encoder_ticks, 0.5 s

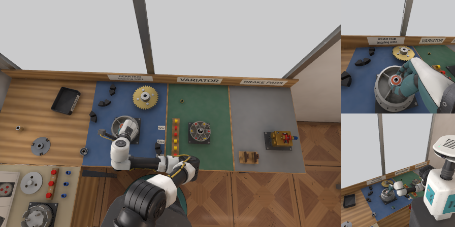R joints -26 29 135 -19 -99 121, 286 -417 93, 47 -8 -88, -17 -99 0, 19, tips 15 23 124, 15 69 126, 7 45 63, -10 43 55, -22 42 51. Torso joints 450. Base. Camera -32 -264 1074, 12 -30 -95, -92 -38 1
1752,2380,3582,1828,926,3420,19,15,23,124,15,69,126,7,45,63,-10,43,55,-22,42,51,450,0,0,2048

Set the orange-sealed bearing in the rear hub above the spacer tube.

1725,2372,3574,1799,984,3461,4,16,40,120,17,52,121,7,45,63,-10,44,55,-22,42,51,450,0,0,2048
